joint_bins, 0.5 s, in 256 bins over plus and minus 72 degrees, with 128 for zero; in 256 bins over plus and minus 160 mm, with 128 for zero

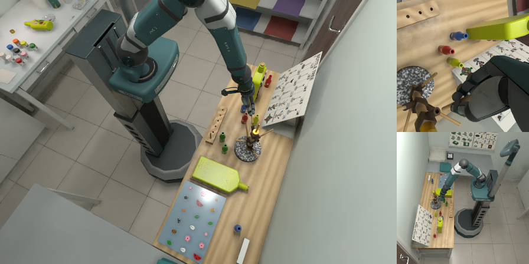R joints -15 39 120 0 -95, 532 93 290, 49 -49 -72, -6 81 -59, 0, tips 15 39 124, 21 53 125, 4 53 125. Torso joints 858. Base. Camera 550 -421 1163, -21 35 -91, 91 41 -6

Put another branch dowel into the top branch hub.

129 129 127 129 126 1 129 129 129 128 128 128 128 128 128 128 128 128 128
